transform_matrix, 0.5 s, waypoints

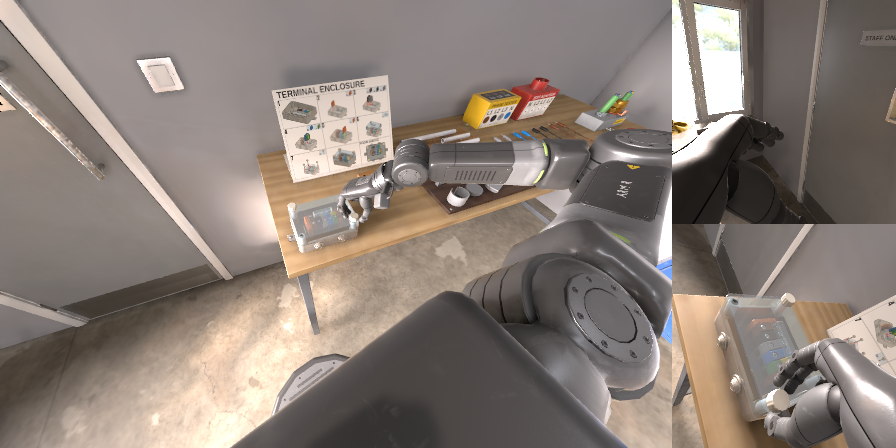R 374 -304 88, -1 -1 -100, 87 49 -1, 29, tips 15 24 125, 24 69 125, 6 69 125, -10 40 63, -21 39 58. L 294 444 449, 74 -9 -66, -40 -86 -33, 96, tips 15 12 123, 21 -106 124, 4 -106 125, -13 -107 122, -28 -104 102. Base. Head -32 50. Camera 57 -41 553, 53 -34 -78, -54 -84 0
right matrix: -0.490 0.872 -0.012 0.374 0.872 0.490 -0.006 -0.304 0.001 -0.014 -1.000 0.088; gripper: 0.029; thumb: 0.015 0.024 0.125; index: 0.024 0.069 0.125; middle: 0.006 0.069 0.125; ring: -0.010 0.040 0.063; little: -0.021 0.039 0.058
left matrix: 0.538 -0.397 0.743 0.294 -0.508 -0.857 -0.090 0.444 0.672 -0.330 -0.663 0.449; gripper: 0.096; thumb: 0.015 0.012 0.123; index: 0.021 -0.106 0.124; middle: 0.004 -0.106 0.125; ring: -0.013 -0.107 0.122; little: -0.028 -0.104 0.102
base: 0.000 0.000 0.000
head: -0.565 0.881

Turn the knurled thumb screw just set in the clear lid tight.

right matrix: -0.968 0.252 0.000 0.374 0.252 0.968 -0.005 -0.304 -0.001 -0.004 -1.000 0.089; gripper: 0.030; index: 0.023 0.069 0.125; ring: -0.010 0.040 0.066; little: -0.021 0.039 0.059
left matrix: 0.538 -0.397 0.744 0.293 -0.508 -0.857 -0.090 0.443 0.673 -0.329 -0.662 0.449
